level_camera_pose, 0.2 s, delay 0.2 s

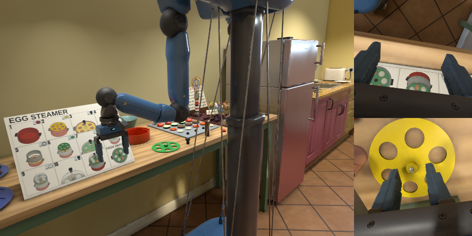R 523 393 1761, 0 100 0, -77 0 -63, 39. L -263 340 796, 0 100 0, -78 -1 -63, 94. Base. Camera 446, -1 25 97, 100 5 0
R631598690500600500423500437039 L434585449500600500422499437094 B500500500

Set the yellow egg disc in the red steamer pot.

R631606691500600500423500437039
